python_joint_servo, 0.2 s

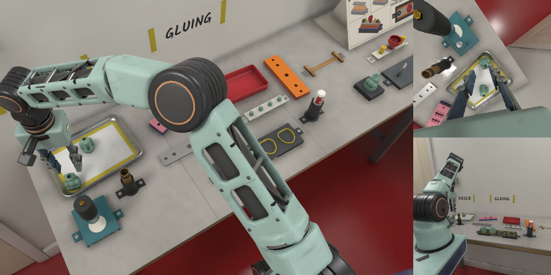R joints -5 52 38 72 -31 66 -113, 574 271 108, -2 1 -100, 40 92 0, 40. Torso joints 330. Base. Camera 37 204 906, 45 -29 -84, -52 -85 1
arm.servo_j([-0.092, 0.913, 0.655, 1.251, -0.535, 1.160, -1.965])
arm.gripper.move(0.040)
torso.move(0.330)
base.move(0.000, 0.000, 0.000)

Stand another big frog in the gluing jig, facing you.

arm.servo_j([-0.102, 0.957, 0.664, 1.237, -0.571, 1.135, -2.060])
